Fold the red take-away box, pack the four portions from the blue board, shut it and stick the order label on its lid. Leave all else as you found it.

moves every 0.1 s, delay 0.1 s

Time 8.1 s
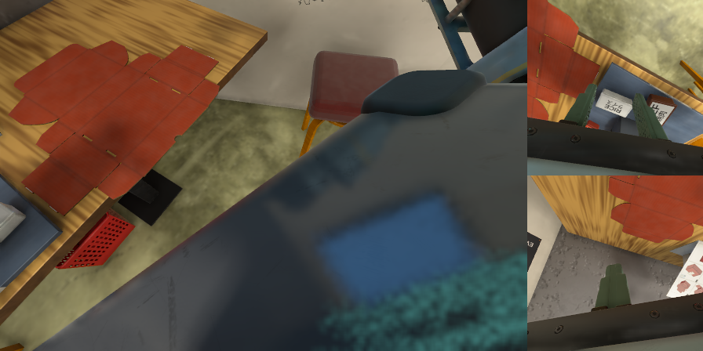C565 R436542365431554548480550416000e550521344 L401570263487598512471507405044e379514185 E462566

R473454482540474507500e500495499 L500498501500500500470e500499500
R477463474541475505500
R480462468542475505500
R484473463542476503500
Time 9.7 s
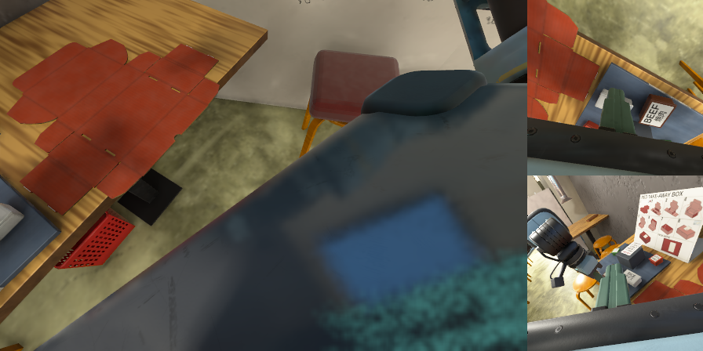C565 R427530305418527450451510587000e549512341 L401570263487598511471507405000e380514185 E462566

R526546497541475497500
R528546507541475496500e498485494
R529544515540474494500e497483493
R531540522539474492500e496482492
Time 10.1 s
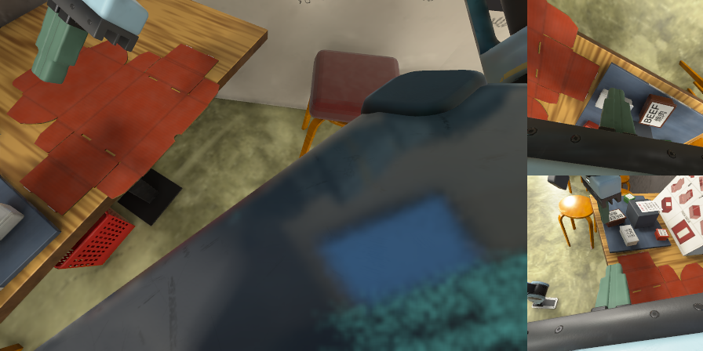C565 R438549303439562451422467553000e548507340 L401570263487599511471507405000e380514185 E462566

R531536530538475491500e497485493
R532531537537476489500e498494497
R532525542536476486500e497501500 L500500500
R531517547535477484500e496499499
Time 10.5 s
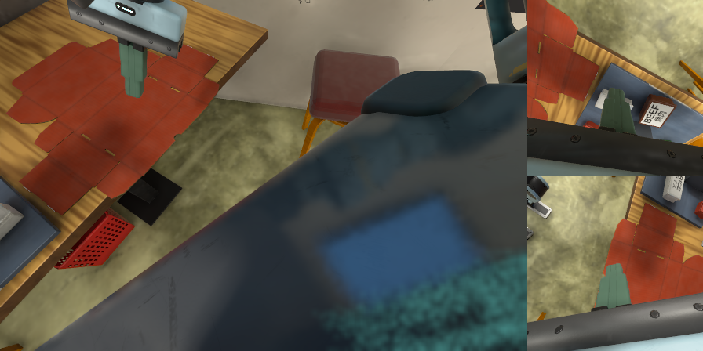C565 R452565316465591476407464498000e547502337 L401569263487599511471507405000e380514185 E462566

R528510546532480485500e497499499
R517504529520488490500e499498499
R506501510e499500500
R500500501
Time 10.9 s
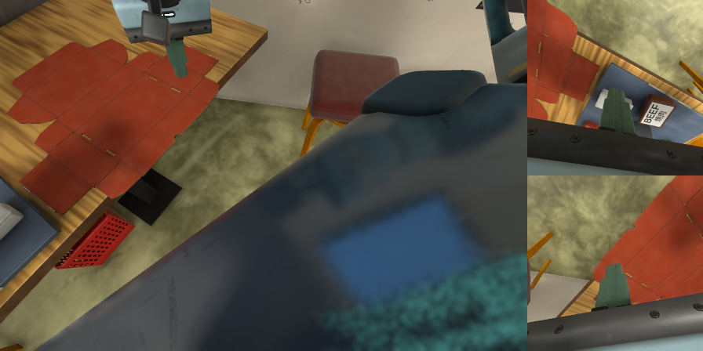C565 R464570333487599511408492461000e547502337 L401570263487598511471507405000e380514185 E462566

hold
hold
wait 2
R500501499
hold
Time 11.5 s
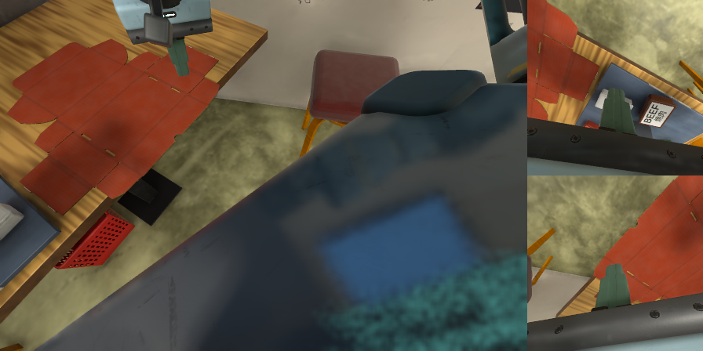C565 R464570334487599511408493460000e547502337 L401570263487598511471507405000e380514185 E462566

R500500499
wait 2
B501499501
B505495503
B510489506
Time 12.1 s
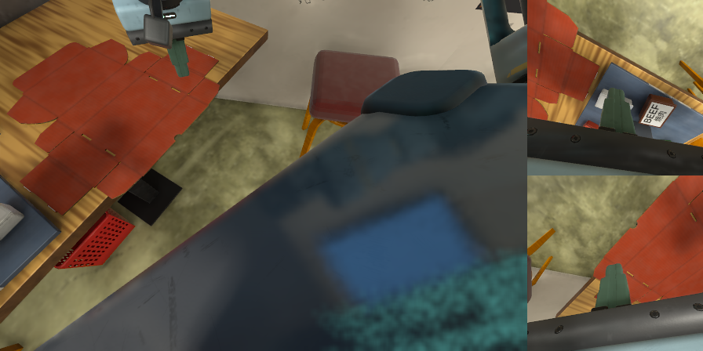C565 R464570333487598511408493460000e547502337 L401570263487598511471507405000e380514185 E462566

B515483510
B520478513
B524474516
B527470518
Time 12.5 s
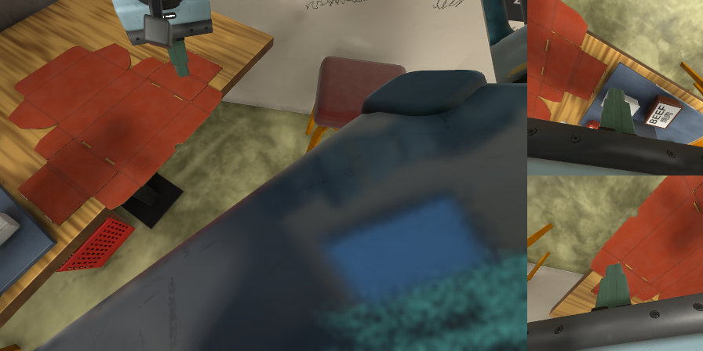C565 R464570333487598511408493460000e547502336 L401570263487598511471507405000e379514184 E462566

B530467519
B532466520
B532465521
B532465521
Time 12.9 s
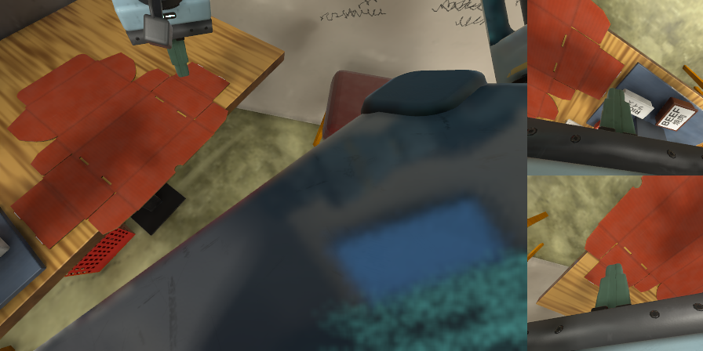C565 R464570333487599511408492460000e547502335 L401570263487598511471507405000e379514183 E462566

B531466521
R500500500 B530468520
B527470518
B524474515
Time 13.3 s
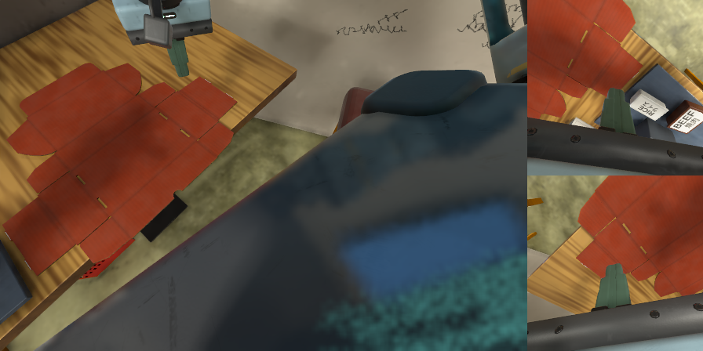C565 R464570333487599511408492460000e547502335 L401570263487598511471507405000e379514183 E462566

B520479512
B515484510
B509489507
B504494503
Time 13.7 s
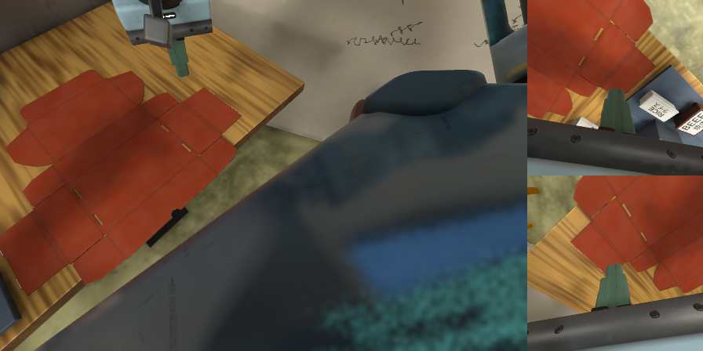C565 R464570333487599511408492461000e547502336 L401570263487599511471507405000e379514184 E462566

hold
hold
hold
hold
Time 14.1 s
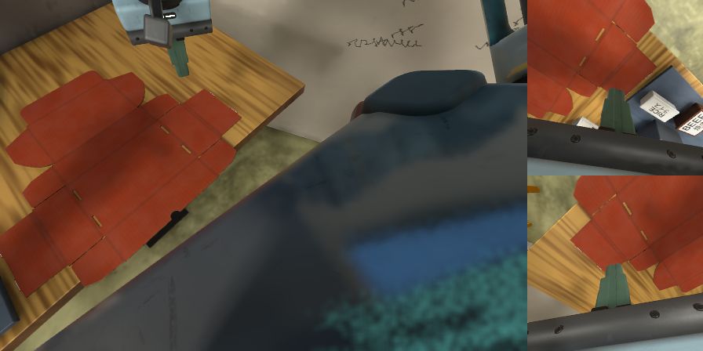C565 R464570333487599511408492460000e547502338 L401570263487598511471507405000e380514185 E462566

hold
E504498
E523490
E555477
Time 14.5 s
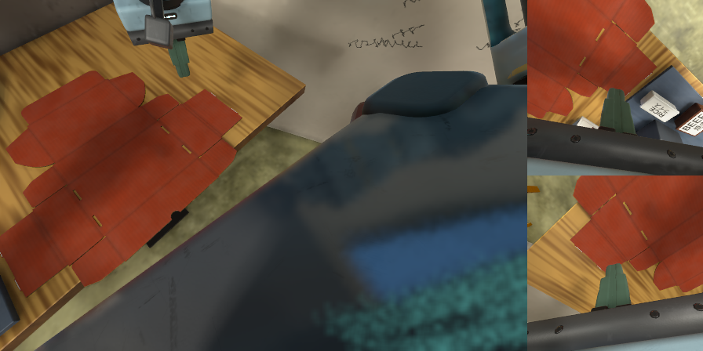C565 R465570334487599511408492461000e547502337 L401570264487598511470507405000e379514186 E463566

E588463
E610454
E613453
E597459
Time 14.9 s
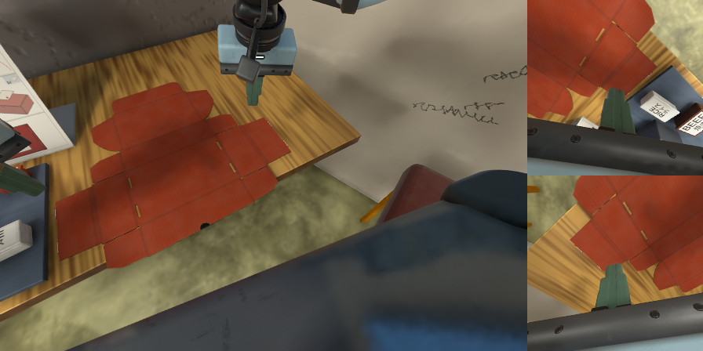C556 R502572337492599515400492497000e580504311 L417572294492598515438507422000e369516229 E483557

E565473
hold
hold
hold
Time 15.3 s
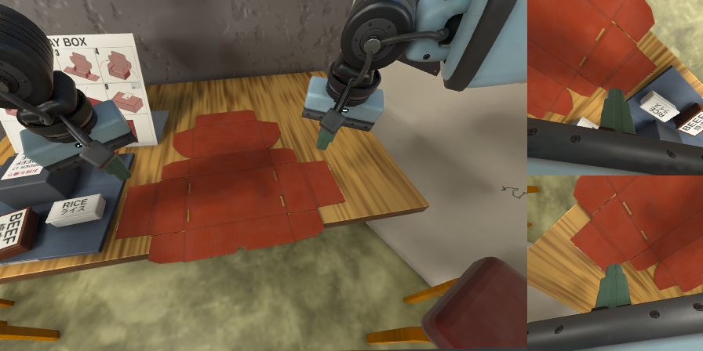C550 R530574331497599517403492524000e598506284 L437574313496598517419507442000e373518264 E500550

hold
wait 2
R501515512 L498517492
R502530524 L497535484
R502537530 L496543481
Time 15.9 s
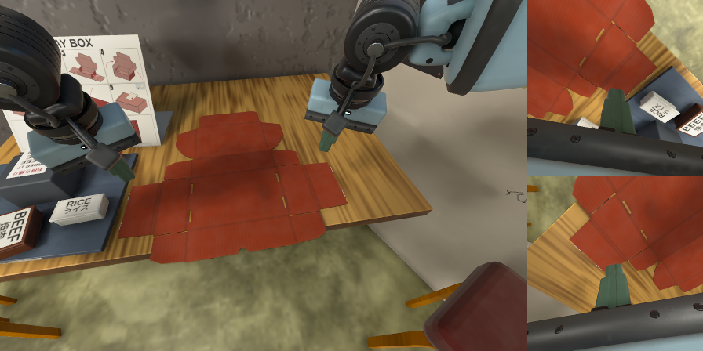C549 R531576333497598517403492525000e598508284 L437577313497598517418507443000e373520265 E500550

R502536530 L496542482e492517495
R502536529 L496541481e493515495
R502536528 L497541481
R502536529 L496541481
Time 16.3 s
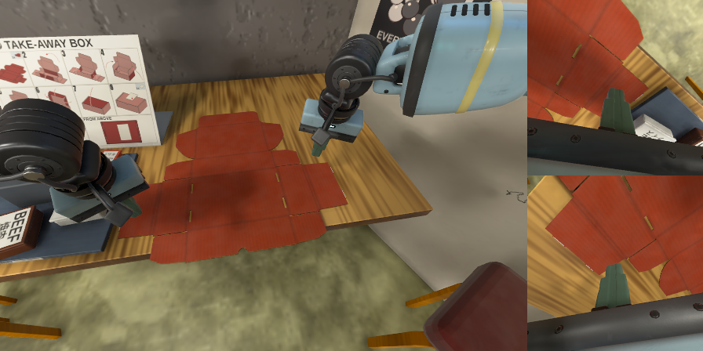C549 R532592345497599516403493525000e593518290 L436595304496598517418507443000e369527263 E500550

R502536529e483523512 L496539482
R502535529 L498527489
R502533527 L499514496
R502524517 L500509500
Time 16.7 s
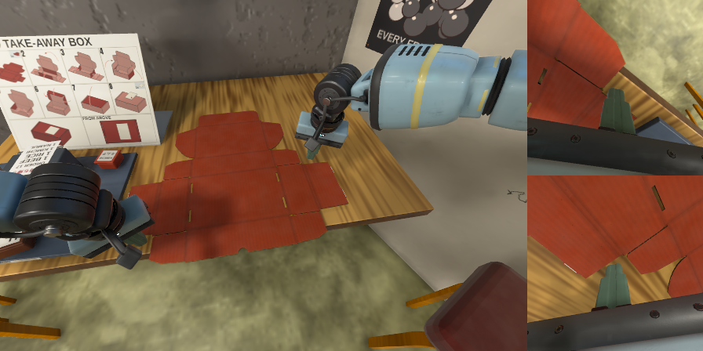C549 R533607357497599516403493525000e586529295 L435610297496599517418507443000e367534262 E500550

R500514506 L500508500
R500508500 L500505500
R499509499
R500510499
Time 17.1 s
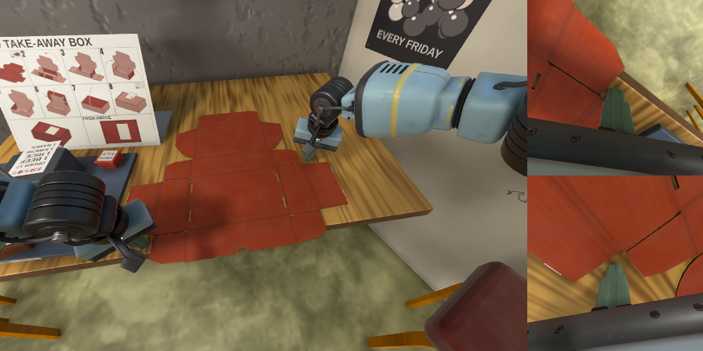C549 R533614362497598517403492525000e582535297 L434613298496598517418507443000e368536262 E500550

hold
hold
R497506496 L503502503e504497505
R496503493499501500500 L505501507e506495508
R502502493499502501500 L509501514500502499500
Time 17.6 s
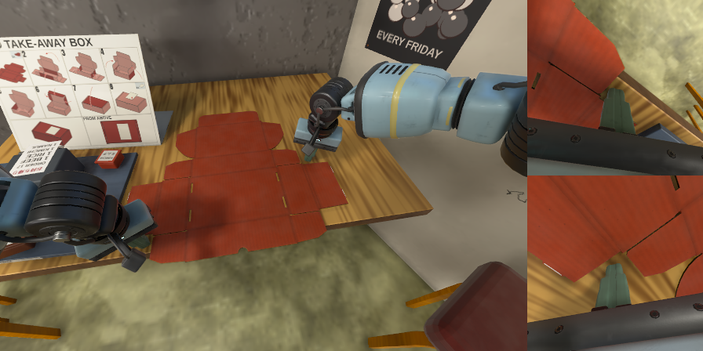C549 R534614362497598518403493525000e582534297 L435613298496599517418506443000e368535263 E500550

R512502495499504501500 L511501518501504499500
R520502499499505500500 L513501519501505499500
R522502501500505500500 L513501518501505500500
R522502501500504500500 L512501518501505500500
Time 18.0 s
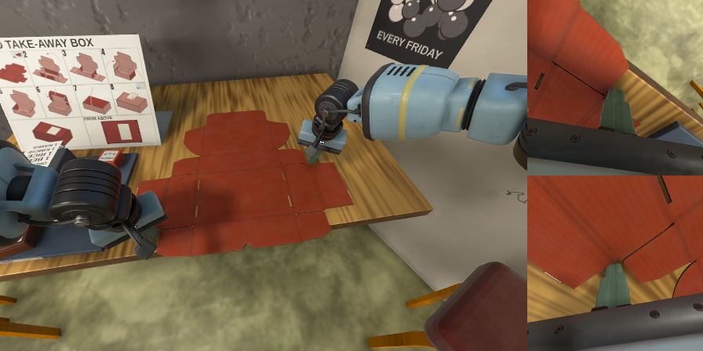C549 R537614360497598517405492529000e586534296 L439613304497599517416506447000e372535268 E500550

R522502501500504500500 L511501517500504499500
R521502501500505499500 L511502517500504499500
R521502501499505499500 L512502518501505500500
R522502501499505499500 L513501519501505499500
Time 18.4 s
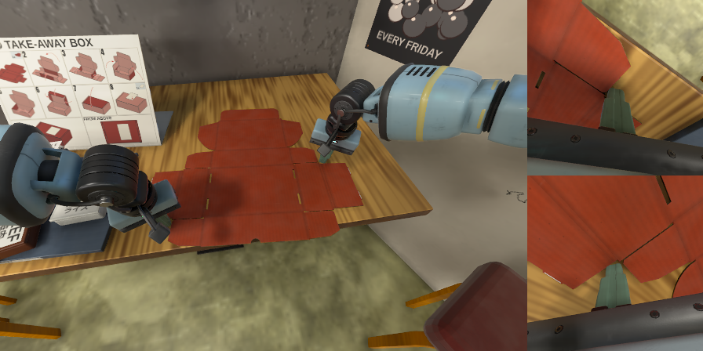C549 R545615361498598518407492535000e591534294 L443613310498599516412506452000e377534274 E500550

R519499500500504500500 L512500517501504499500
R510485494 L503494506
R496471485499501502500e510478493 L495487494499501500500e495491494
R482475471497500503500 L494478487491501500500
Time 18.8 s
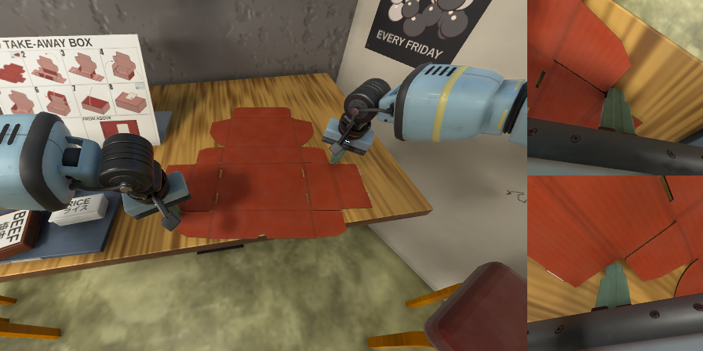C550 R552613359499599517409492541000e596532291 L447613316499599517410506457000e380534276 E500550

R473491460495499504500 L498476487484500500500
R470500457495499504500 L501484493487500499500
R469500456495500505500 L501494498
R469499455495500505500e501493498
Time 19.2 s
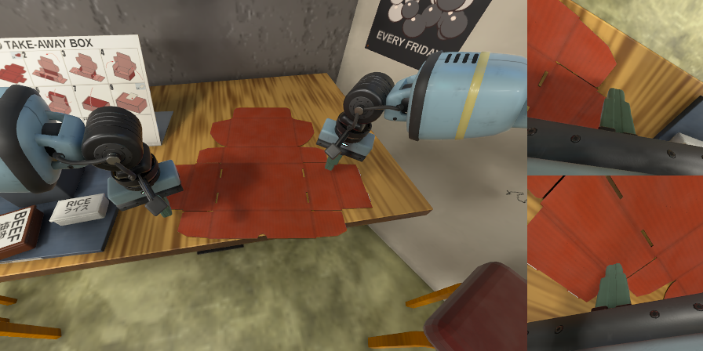C549 R543607344494599512409490541000e600526289 L446604311500600501410501457000e380530276 E500550

R469500455495500505500
R469501455494499505500
R470502456495499505500
R471510460496500504500
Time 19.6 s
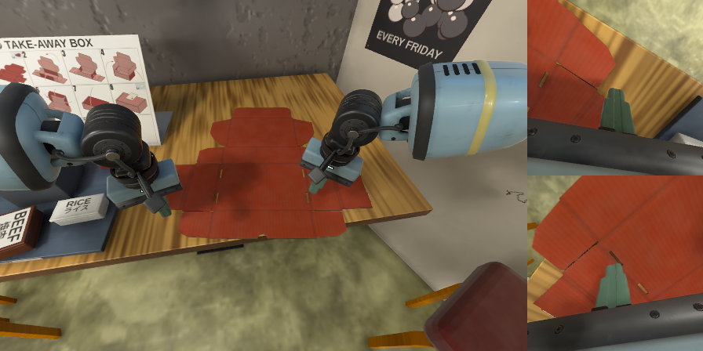C549 R529606325487599504410486542000e600524288 L446604311500600500410500457000e380530276 E500550

R474517466497500503500 L500500500
R484518480e490506506
R495514493e493505504
R500510499499500500500e497504502
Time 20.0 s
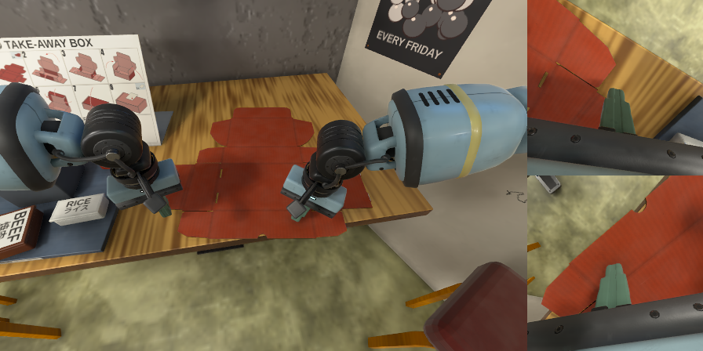C549 R519612311483598501411484542000e596526291 L446604311500600500410500457000e380530276 E500550

R500509501
R500507501
hold
hold
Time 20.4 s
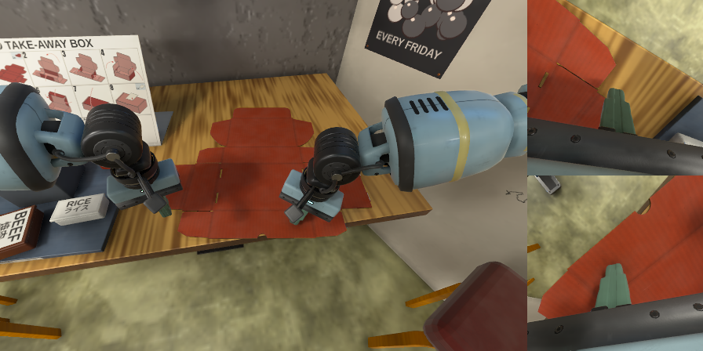C549 R519615311483598500411484542000e595527292 L446604312500600500410500457000e380530276 E500550

hold
L500515499
L500529498
L500528498
L501516500
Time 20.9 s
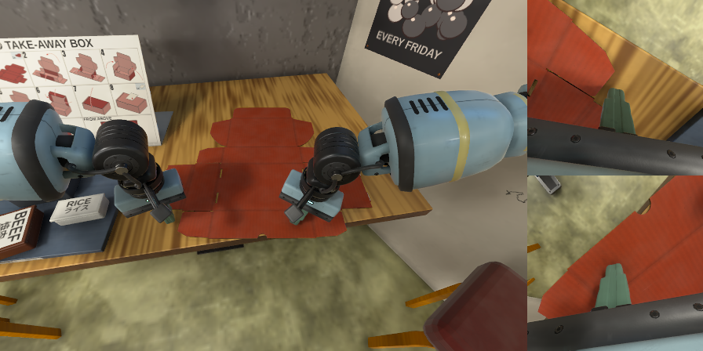C549 R519614311483599500411484542000e595527292 L446612311500600500410500457000e380533277 E500550

L504507501
L507502501e506497505
L509502501
L509502501
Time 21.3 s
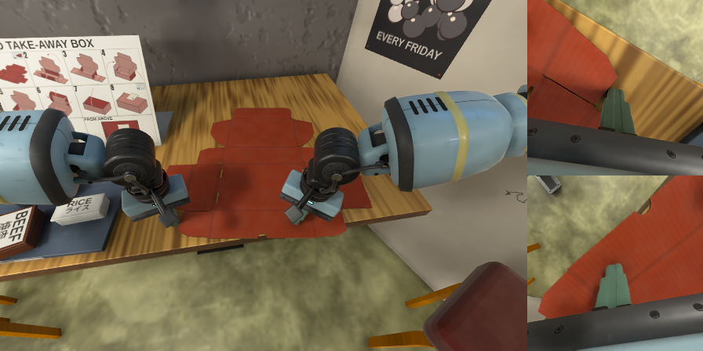C549 R519615311483599500411485542000e595527292 L448614311500600500410500457000e382535278 E500550

L507502500
L507502500500500499500
hold
hold
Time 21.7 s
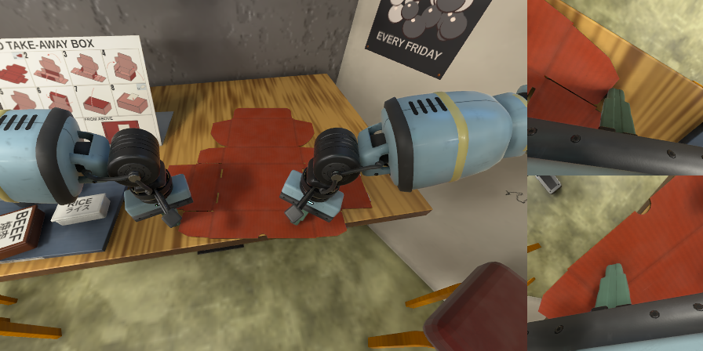C549 R519615311483599500411485542000e596527292 L448614311498600500410499457000e383534280 E500550

L507497500500500493500
L507492500500500488500
L506489501500500484500
L507490500500500483500
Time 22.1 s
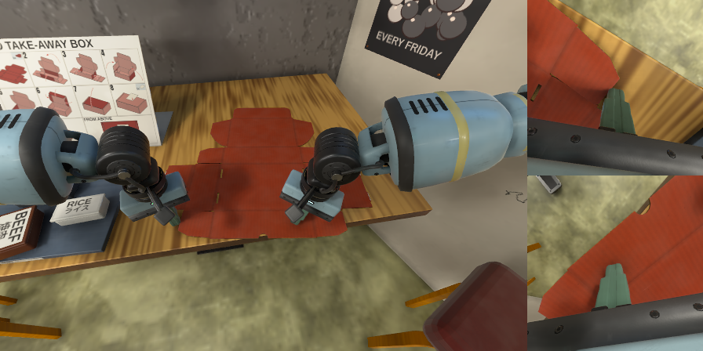C549 R519615311483599500411485542000e595527292 L448612311508600500410507457000e380535277 E500550

L508491500500500482500
L509492500500500482500
L510493500500500482500
L511494500500501482500
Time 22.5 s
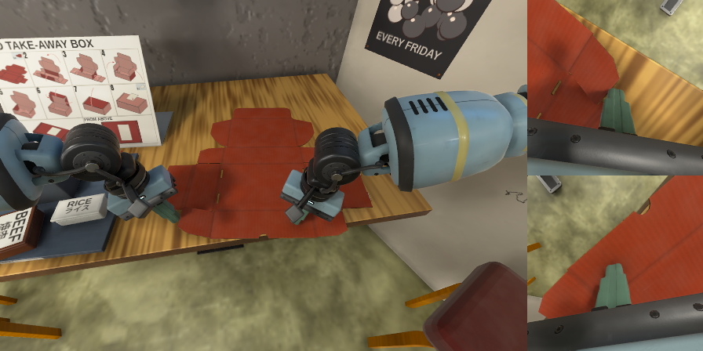C549 R520615311484599500411485542000e596527292 L450608311532595500415529457000e372538269 E500550

L514494500500501482500
L519494500500500483500
L523489502500499493500e505497507
L529485502500500501500e516489521
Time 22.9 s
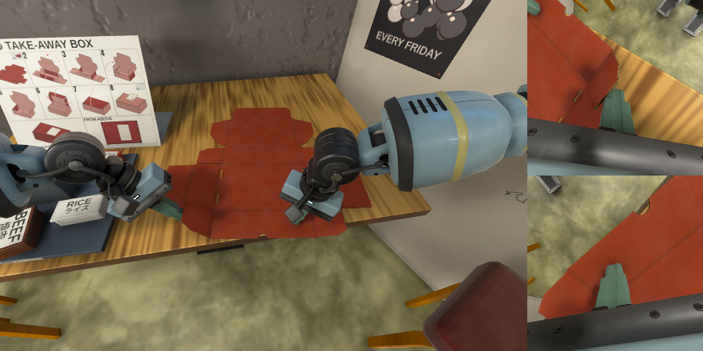C549 R519615311483599500411485542000e595527292 L456606311552585500423547457000e368542263 E500550

L535486501500500503500e521488526
L536493501
L536503501
L534512501
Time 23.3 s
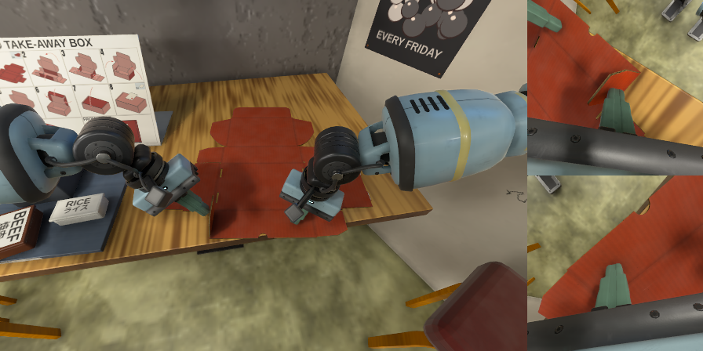C549 R519614311483599500411485542000e595527291 L471600311550587500422545457000e376537273 E500550

L528522500
L521527500
L512519501
L503505501
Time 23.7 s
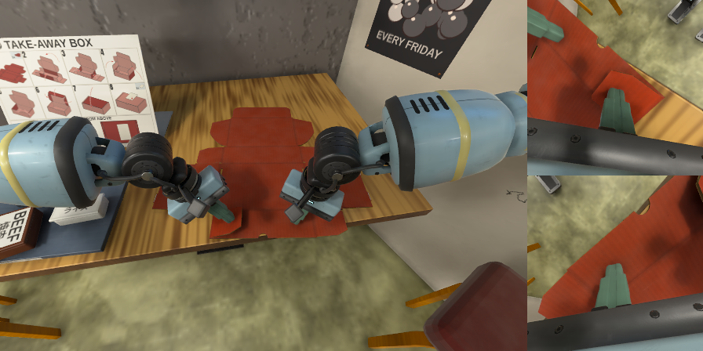C549 R519614311483599500411485542000e595527291 L482610311550587500422545457000e385541281 E500550

L492488501e494491495
L483477501
L475477500
R500504502 L470483500
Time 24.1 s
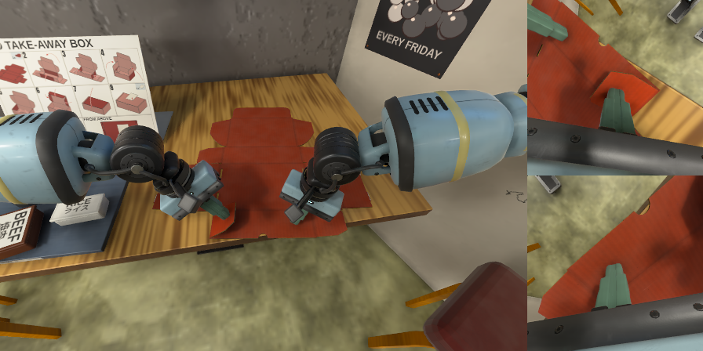C549 R519615311483599500411484542000e595527292 L477604311550587500422545457000e383539280 E500550

R501490510 L467491501
R503476522 L468499504
R508476534 L479503523e496501496
R514485539 L494505542e515501516
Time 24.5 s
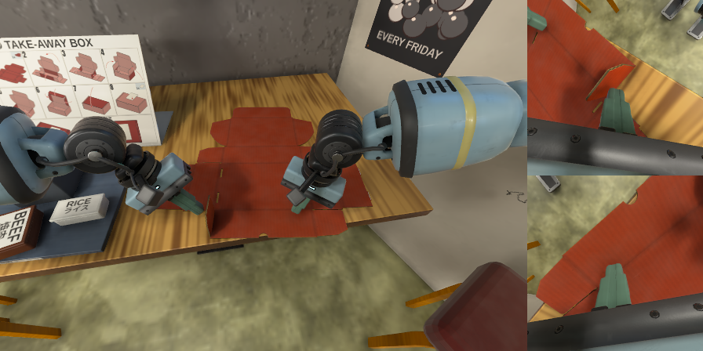C549 R520608317483599500411484542000e596526291 L464601313550586500422545457000e374539270 E500550

R527493533 L514508544
R539497521 L530511533500500501500
R545499507501500500500e529500484 L537509511501500504500
R546500496501500499500e532497480 L536509492501500507500
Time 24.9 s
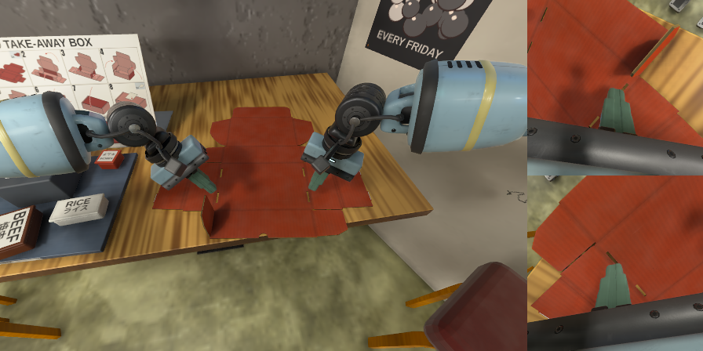C549 R533605329483598499411484542000e601526288 L471604328549587500422544457000e383540280 E500550

R540500482501500495500e529493479 L524508478501500512500
R535500469500500491500e522489481 L511507469500500517500
R529501461500499488500 L505507466500500519500
R524500462500499488500 L504507468500500518500
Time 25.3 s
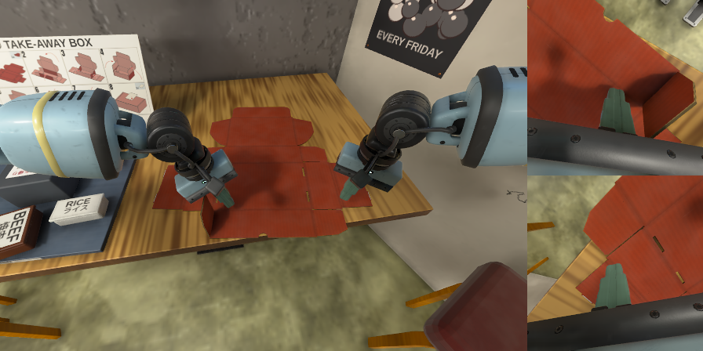C549 R550605319491600500410492542000e614524280 L480607318531595500414528457000e394535287 E500550

R515500475 L502510479500500512500
L500512493e509498504
R500501499499500499500 L499514500
L500512501
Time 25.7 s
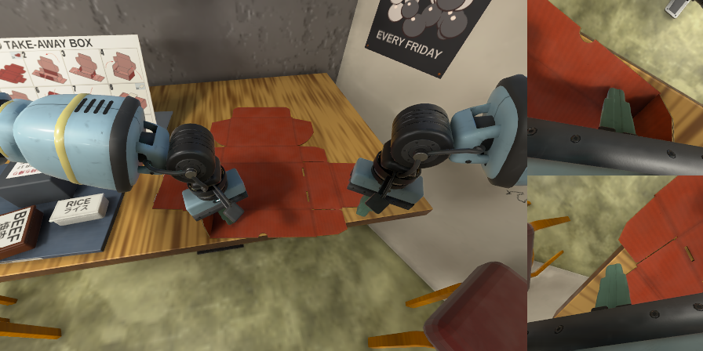C549 R555605311499600500409499541000e618521275 L481612311517599500411515457000e402531291 E500550

L500508499
L500507500500500500500
hold
hold
hold
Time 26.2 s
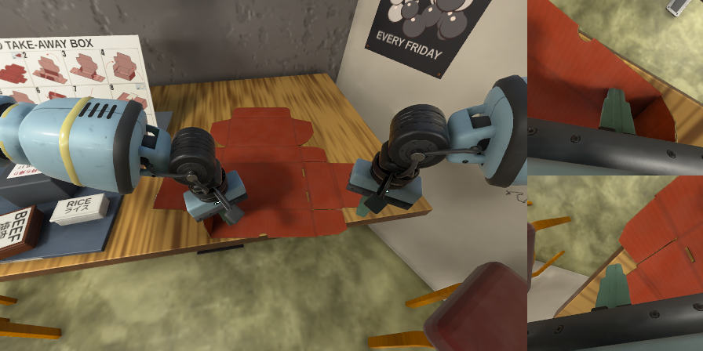C549 R555605311500600500409500541000e617521276 L481613311517599501411516457000e402532291 E500550

hold
hold
R500500502
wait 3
R499516501
R497530501
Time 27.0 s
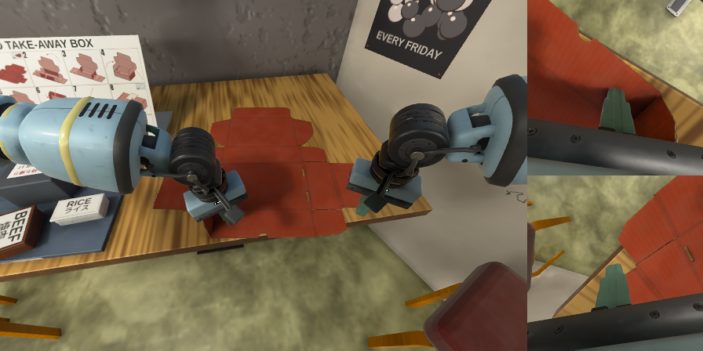C549 R555605311500600500409500541000e617521276 L481613311517599501411516457000e402532291 E500550

R497528501
R497516502
R496507501
R494502500
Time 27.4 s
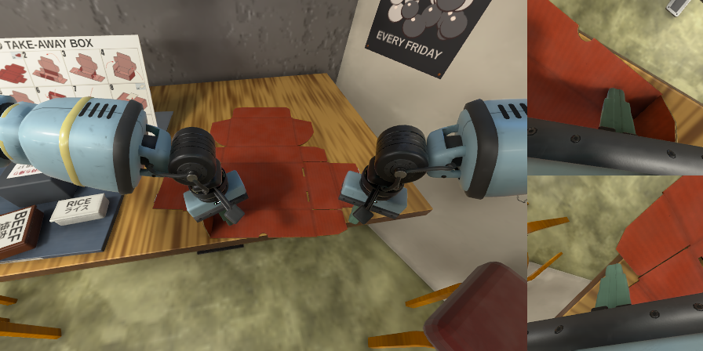C549 R554615312500600500409500541000e615526279 L481613311517599501411516457000e402532291 E500550

R490502500
R490502500
R493502500
hold
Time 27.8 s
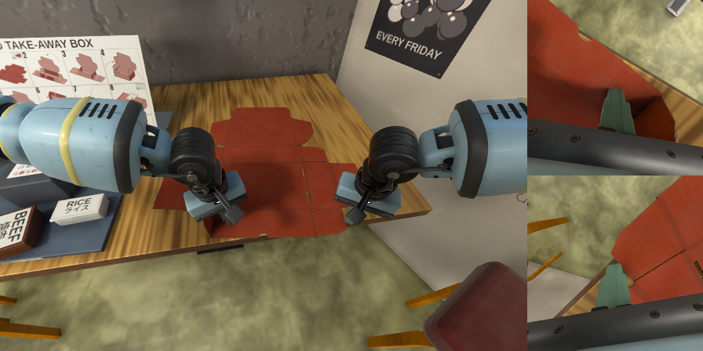C549 R552615312501600500409501541000e613526281 L481613311517599501411515457000e402532291 E500550

hold
R495497501500499506500
R495491501500499512500e517500486
R495488502500500516500 L501507499
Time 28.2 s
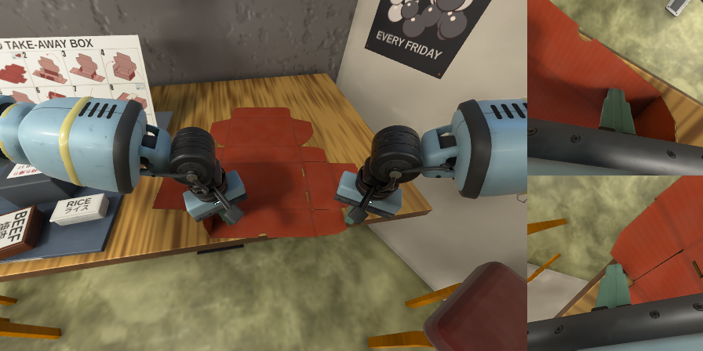C549 R551614312497600500409497541000e614527280 L481613311517599501411515457000e402532291 E500550

R495489501500500516500
R494490501500500517500
R493491501500500518500
R493493501500500518500
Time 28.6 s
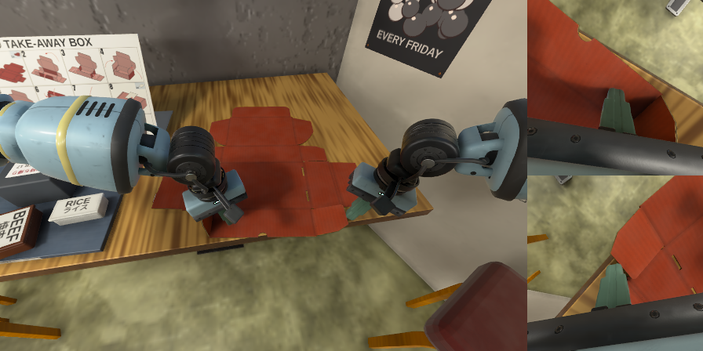C549 R550610311474596499412476541000e623529272 L481612311516599501411515457000e402531291 E500550

R491493501500500517500
R489493501500500517500
R485493501500500515500
R478488500500500507500e496497505
